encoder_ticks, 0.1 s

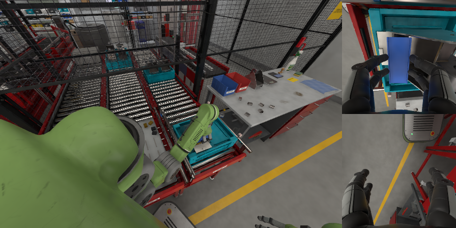R joints 19 -37 62 92 108 162 -1, 355 -292 171, 0 0 -100, 0 100 0, 126, tips 18 -74 147, 18 74 147, -18 74 147, -18 -74 147. L joints -1 -3 49 78 115 152 1, 532 191 215, 16 1 -99, 43 90 8, 44, tips 19 29 146, 18 -31 146, -18 -31 146, -18 30 146. Torso joints 798. Base. Head 43 46. Camera 92 55 847, 51 48 -72, 68 -73 0
2266,1622,2759,3100,3275,3888,2033,126,18,-74,147,18,74,147,-18,74,147,-18,-74,147,2031,2010,2607,2934,3356,3781,2061,44,19,29,146,18,-31,146,-18,-31,146,-18,30,146,798,0,0,2048,2537,2569

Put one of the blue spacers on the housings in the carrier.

2266,1623,2757,3101,3276,3887,2034,126,18,-74,147,18,74,147,-18,74,147,-18,-74,147,2032,2002,2610,2939,3359,3777,2063,29,19,21,145,18,-18,144,-18,-17,144,-18,17,143,799,0,0,2048,2537,2569
